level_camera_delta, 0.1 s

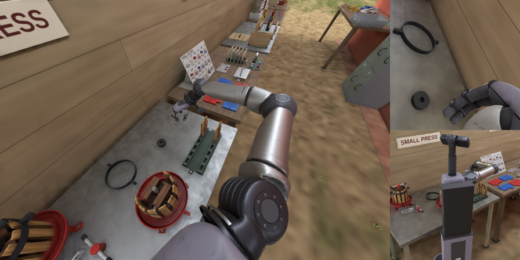R -73 492 454, 0 100 0, -100 0 -3, 20, tips 13 23 105, 20 55 106, 6 56 105, -8 34 55. Base. Head -40 52. Camera 712, 0 79 61, 100 0 0

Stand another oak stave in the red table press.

R570514517500535499499t500500500i500500500m499499500r500500500 B500500500
